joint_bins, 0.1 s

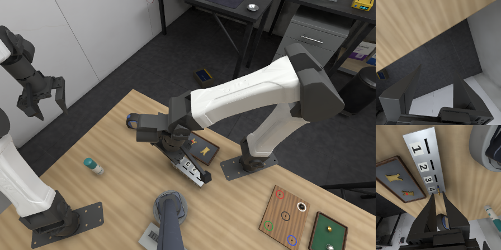R joints 73 -8 126 51 100 40, 130 -66 57, 22 14 -97, -53 85 0, 20. L joints 1 27 75 81 90 -1, 397 295 108, -4 -1 -100, 3 100 -1, 75. Camera -95 -22 631, 50 -17 -85, -32 -95 0

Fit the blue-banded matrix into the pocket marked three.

128 130 131 124 128 128 68 128 128 128 128 128 128 255
